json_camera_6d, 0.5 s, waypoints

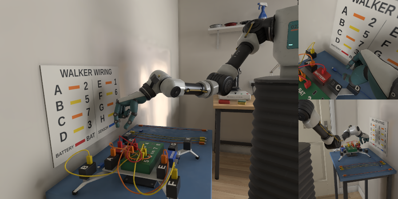R -99 92 640, -20 96 -17, -98 -20 4, 6, tips 15 32 124, 16 62 126, 7 44 71, -10 40 65, -21 39 58. Base. Camera 324, -4 -99 -16
{"arm": {"position": [-0.099, 0.092, 0.640], "rotation": [-0.001, -0.174, -0.985, -0.979, -0.199, 0.036], "gripper": 0.006, "thumb": [0.015, 0.032, 0.124], "index": [0.016, 0.062, 0.126], "middle": [0.007, 0.044, 0.071], "ring": [-0.010, 0.040, 0.065], "little": [-0.021, 0.039, 0.058]}, "base": [0.000, 0.000, 0.000]}

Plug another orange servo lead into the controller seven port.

{"arm": {"position": [-0.104, 0.081, 0.722], "rotation": [0.399, 0.275, -0.875, -0.856, -0.230, -0.463], "gripper": 0.006, "thumb": [0.016, 0.032, 0.124], "index": [0.016, 0.061, 0.126], "middle": [0.007, 0.043, 0.074], "ring": [-0.010, 0.040, 0.065], "little": [-0.021, 0.040, 0.059]}, "base": [0.000, 0.000, 0.000]}
